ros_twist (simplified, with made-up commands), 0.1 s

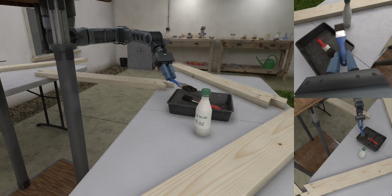R 428 -523 826, -41 -56 -72, -84 54 6, 24. Camera -384 -799 1040, 84 41 -35, 44 -90 0

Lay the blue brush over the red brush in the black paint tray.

twist: {linear: {x: 0.147, y: -0.094, z: -0.120}, angular: {x: 0.09, y: 0.02, z: -0.15}}
gripper: {position: 0.000}
